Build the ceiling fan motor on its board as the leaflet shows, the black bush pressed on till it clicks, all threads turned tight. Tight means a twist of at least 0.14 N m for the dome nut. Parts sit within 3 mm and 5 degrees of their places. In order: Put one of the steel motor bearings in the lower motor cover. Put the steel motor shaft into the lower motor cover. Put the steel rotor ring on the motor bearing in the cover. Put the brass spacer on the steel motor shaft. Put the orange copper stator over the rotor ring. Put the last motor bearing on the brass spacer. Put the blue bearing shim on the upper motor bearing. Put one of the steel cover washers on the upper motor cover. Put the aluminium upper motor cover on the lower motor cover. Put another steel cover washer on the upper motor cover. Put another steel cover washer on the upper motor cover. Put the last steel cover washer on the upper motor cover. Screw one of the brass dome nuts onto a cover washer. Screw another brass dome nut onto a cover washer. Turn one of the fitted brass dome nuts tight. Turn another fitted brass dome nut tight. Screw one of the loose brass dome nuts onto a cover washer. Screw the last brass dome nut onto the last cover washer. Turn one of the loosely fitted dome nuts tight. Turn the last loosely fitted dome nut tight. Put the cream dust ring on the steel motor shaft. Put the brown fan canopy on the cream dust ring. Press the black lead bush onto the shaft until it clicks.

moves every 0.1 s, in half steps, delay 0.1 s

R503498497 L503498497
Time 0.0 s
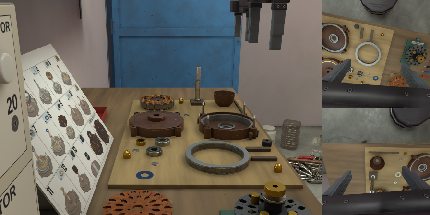C517 R566538551500600500510500400110e640449558 L550528430500600500510500400110e604450378

B502497499
B509490497
B518480494
B526470490
B532462488
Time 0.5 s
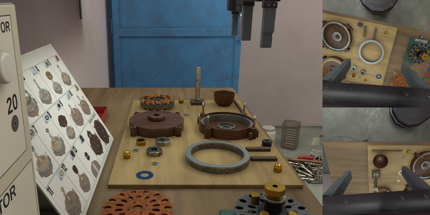C517 R561537559500600500508500400110e633449566 L543528438500600500508500400110e595450387

L497502509 B536457486
B538454485
R508496499 B539453486
B537456487
B533461487
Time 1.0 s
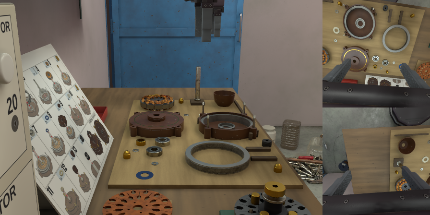C517 R544538590500600500503500400110e618449592 L519528471500600500502500400110e569450414

B527467489
B521475492
B513485495
hold
hold
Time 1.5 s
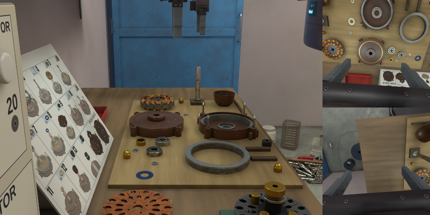C517 R537538605500600499500499400110e612449604 L508528486500600500500500400110e558450427

hold
hold
hold
hold
hold
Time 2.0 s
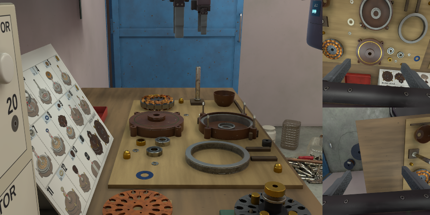C517 R537538604500600500500500400110e611449603 L509528485500600500500500400110e558450428

hold
hold
hold
E503500
E521499
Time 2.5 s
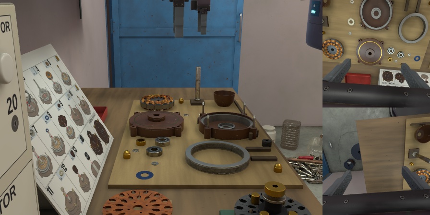C517 R538538604500600500500500400110e611449604 L509528485500600500500500400110e558450427

E548498
E572497
E579497
E562498
hold
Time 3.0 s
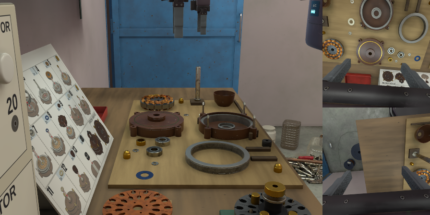C517 R537538604500600500500500400110e611449604 L509528485500600500500500400110e558450428

hold
hold
hold
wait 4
R504498500
R506498500498498500500
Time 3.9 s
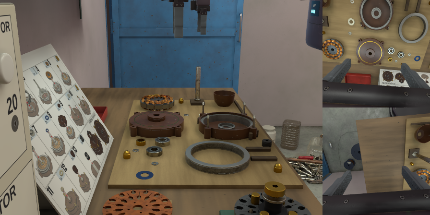C517 R537538604500600500500500400110e611449604 L509528485500600500500500400110e558450428

R508500502498496502500
R510500504496494502500
R514502504494492502500
R514502504494490504500
R516504502494486506500
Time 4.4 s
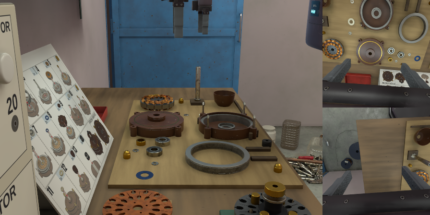C517 R539538605499600496506496400110e615451605 L509528485500600500500500400110e558450428

R518506502492484506500
R518508500490484506500e518524514
R518510498490482506500e520528516
R516512492488478508500e520530516
R514514488488474510500e520532518
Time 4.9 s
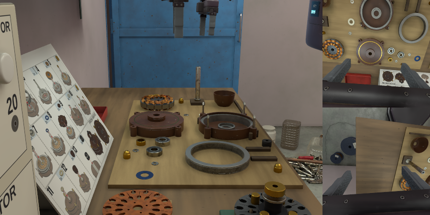C517 R543541606494599486523488403110e623458609 L509528485500600500500500400110e558450428

R514516482486472512500e518538518
R512520476486470512500e516540516
R508522470486466514500e512544516
R504520464484462516500e510548518
R500520456484460518500e506550518
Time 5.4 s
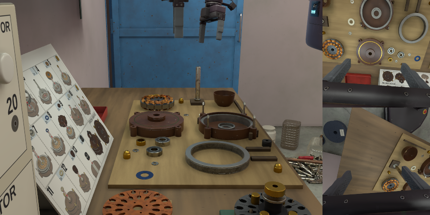C517 R546547600489595470552480417110e628469614 L509528485500600500500500400110e558450428

R496520448486458522500e502554516
R494516442486454524500e494556514
R492512436486452524500e486552512
R488510430486450526500e480552512
R486508428488448530500e474550508
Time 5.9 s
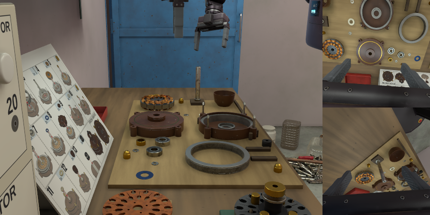C517 R543552585486586451586486451110e627483617 L509528485500600500500500400110e558450428

R486502426488446532500e470542506
R486498422490444532500e462536508
R488496420492444532500e454532504
R488496424496446530500e450526500
R490498428500450526500e444524498
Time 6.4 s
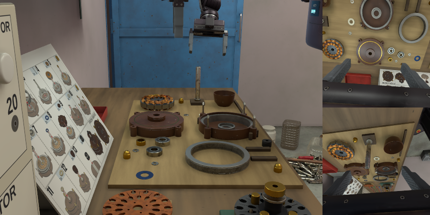C517 R539552564492577437599512503110e618492618 L509528485500600500500500400110e558450428

R492498432504452524500e440518496
R492496440508454524500e438502492 Le498500506
R494496448510454522500e438494490
R496492452514450524500e436482486
R496492462516452522500e438472484
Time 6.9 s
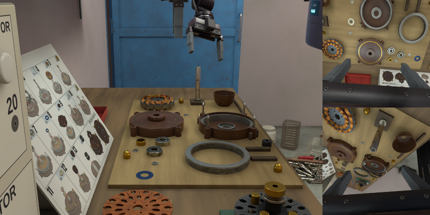C517 R536552547504581441582531548110e602492616 L509528485500600500500500400110e558450428

R498492474516456520500e446468480
R498492482518458520500e454468484
R496490490520460520500e458460480
R496490498520464516500e462454478
R496488506520466516500e472456480
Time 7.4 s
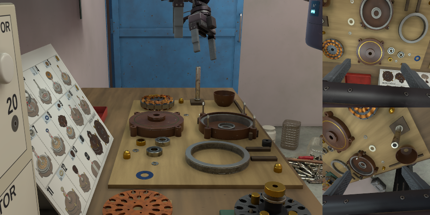C517 R534550542509591459548532581110e590482611 L509528485500600500500500400110e558450428

R496488512522468514500e474454478
R494486516522472512500e476458478
R494486520520474512500e484460480
R494484520520476510500e488458480
R496484522520480508500e490458480
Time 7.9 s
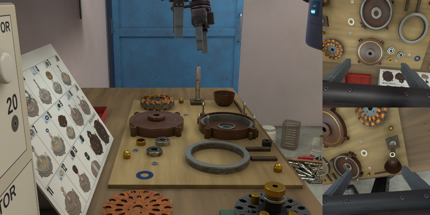C517 R532547547506598480519519596110e586470606 L509528485500600500500500400110e558450428

R496484522518484508500e494464482
R496484520516486506500e496468484
R496486520514488504500e496472484
R496486516510490504500e498476488
R498488512508492504500e498482490
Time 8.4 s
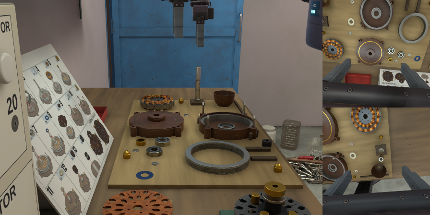C517 R530543554502600496504504600110e586462603 L509528485500600500500500400110e558450428

R500492510508494502500e496486490
R502494506e496492492
hold
hold
hold
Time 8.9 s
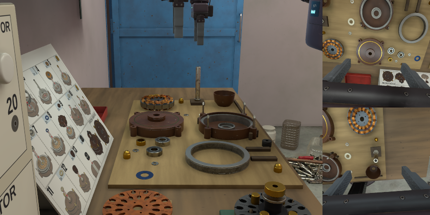C517 R530542556501600500501500600110e586460602 L509528485500600500500500400110e558450428

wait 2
R504496496
R506496496
hold
R502498498500500502500
hold
R502500498500498500460 L502500496500502500460
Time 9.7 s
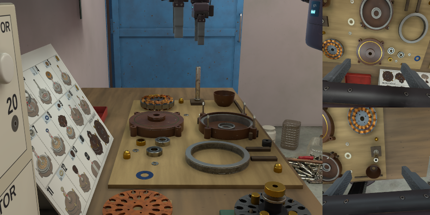C517 R530541555500600500501500600110e587460602 L509528485500600500500500400110e558450428

R502504498500492502460 L500508492500518500460e504492510
R502508496500484506460 L498518486498536498460e508488512
R502514496498476508500 L498526478496556498500e504494512
R502518498496470510500 L496534472496572498460e500500508
R500522498494466512460 L492538470496578498466e494506506
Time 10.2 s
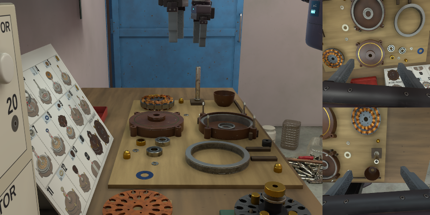C517 R530544555497600499489501599097e588461603 L508532482501600498473498404088e559448429

R500522498494464512460 L492540470494580498500
R500522498496466512464 L492542468494582498500
R502522496496466512500 L492540468496582496500
R502522496496466512500e514538520 L492540468496582496500e486520498
R502520496496466512500e516540518 L492540470494582498500e480530490
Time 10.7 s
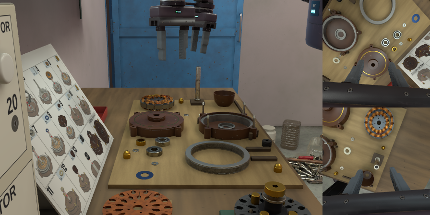C517 R530551555486599490453502588043e594471610 L505545473500600492409497458054e558450429

R502520496496466510500e516538516 L490540470494582498500e480532486
R502518498496470510500e514536514 L490538470496582498500e482532482
R502514498496476508500e512528510 L490540470496582498500e484530478
R502508496498484506500e506516506 L492540470496582500500e486530474
L490540470496584502500e488532466
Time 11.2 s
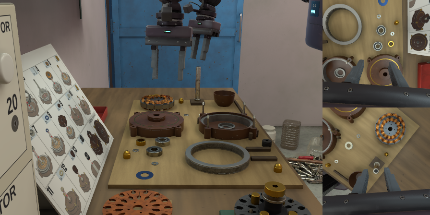C517 R529556555482597483432500573034e598479614 L502555466496599489404499527054e554456424

L488540472498582504500e490534460
R502498498500500500500 L490540472498582506500e492538452
L490540474498582508500e498534448
L490540474500582508500e500534452
L490540474500582506500e504530454
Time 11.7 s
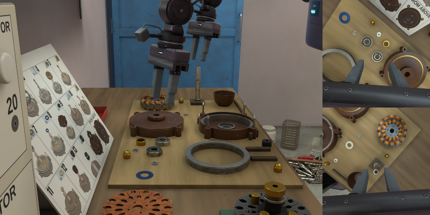C517 R529556555481596482429499571034e599480614 L498567459484599495453497588054e552465411

L490538476500584506500e504534456
L492538476500584506500e506542452
L492540474500582506500e506542458
L492540474500580508500e508538464
L494538478500578508500e506538472
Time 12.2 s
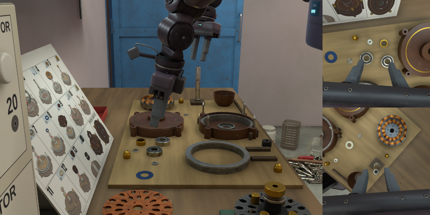C517 R529556555481596482429500571034e599480614 L495580452480597511538497593054e555477396

L496534478500572506500e502532484
L496524484500556504500e500528490
L498516488500538504500e500526492
L502508494500518502500e500514496
Le498506502
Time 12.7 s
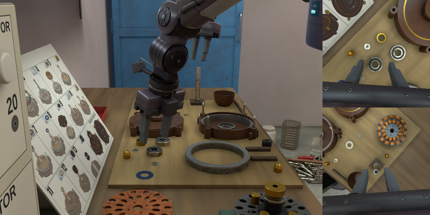C517 R529556555481596482429500571034e599480614 L493587448484597520578500562054e556483392

L502498500
hold
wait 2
L504498498
R502498500
L504498498
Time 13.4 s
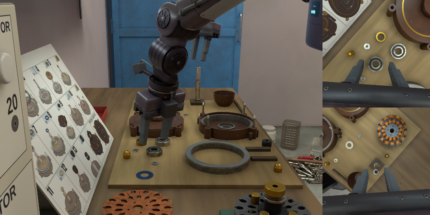C517 R529556555481596482429499571034e599480614 L493587448484597520579500561054e556483392

hold
hold
hold
R504516498 L500512500
R504534496e486516498 L500526500
R502544496 L500530500
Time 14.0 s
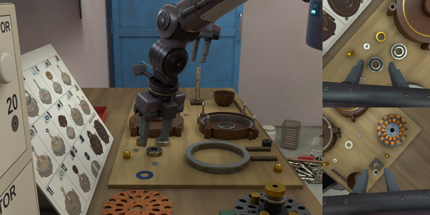C517 R529560554481597482429499571034e598482614 L493590448485597520579500561054e555485393

R502544498 L500522498500500500477
R502538500500500500500 L504512498
R504528500e488512496 L502500498
R504514498e492510498
hold
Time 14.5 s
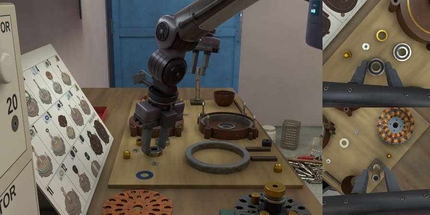C517 R529570554481597482429500571034e597485614 L493593448485597520580500561039e554486393

hold
R502498500500500500475
L502498500500500500490
hold
hold
hold
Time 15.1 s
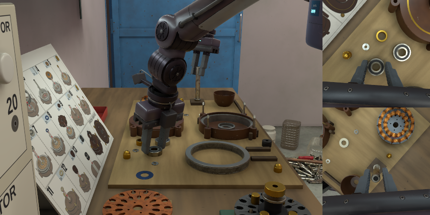C517 R529570555481597482429500571018e597485614 L493593448485597520580500561039e554486393

R502498498
L502498498
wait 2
L502478498
L506456502
L522440514
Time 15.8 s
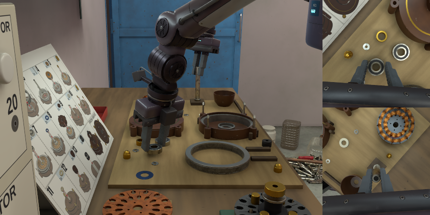C517 R529570554482597482429500571016e597485614 L493589448485597520580500561038e555484392

L540436528
L558448544
L572466554
L576474558
L576476558
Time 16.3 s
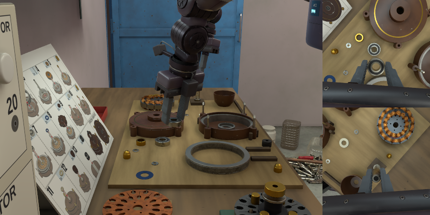C517 R529570554481597482429500571016e597485614 L509576461484597520579500561038e558478390

L576476560e494484514
L576476560e490482522
L576476558e488484526
L576480558e484490534
L576500556e478500542
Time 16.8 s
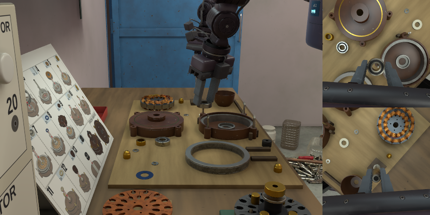C517 R529570554481596482429500571016e597485614 L530570477485597520579500561038e555474397

L570522554e472514550
L556546542e472528548
L540562528e476538540
L526554516e484532526
L516534508502500502500
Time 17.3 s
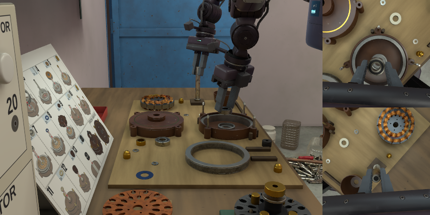C517 R529570555482597482429500571016e597485614 L543583488485597520580500561038e549480408

L508516502
hold
hold
hold
L502502500494500496500
L502504500488500490500
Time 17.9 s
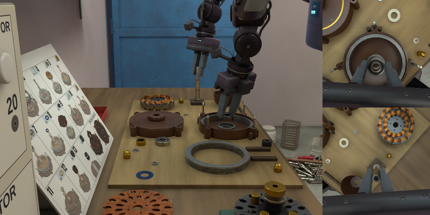C517 R529570554481597482429500571016e597485614 L544585488484597520579500561038e548482411

L502506498482500486500
L502508498476500482500
L502510500476500480500
L502508500478500482500
L502504498482500488500
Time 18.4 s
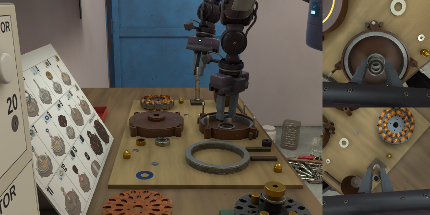C517 R529570554481596481429500571016e597486614 L544587489499600503580500561038e546482422

L502502496488500492500
L502506498494500496500
L502510500
L500508500502500502500
L500504500504500504500
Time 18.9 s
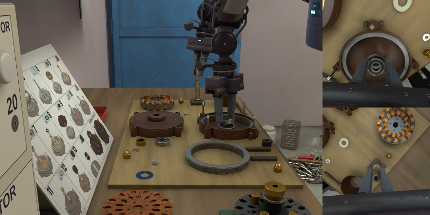C517 R529570555481597482429500571016e597485614 L544589489506600492580500561038e545483430

L502502500508500506500
L502500498514500510500
L502502498520500516500
L504502496524500518500
L504502496526500518500
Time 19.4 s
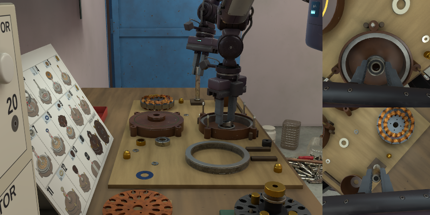C517 R529570554481597482429500571016e597485614 L544591489495600505580500561038e546484419

L504502496524500518500
L504502496516500512500
L504502498
L504502498
L504500498500500500500
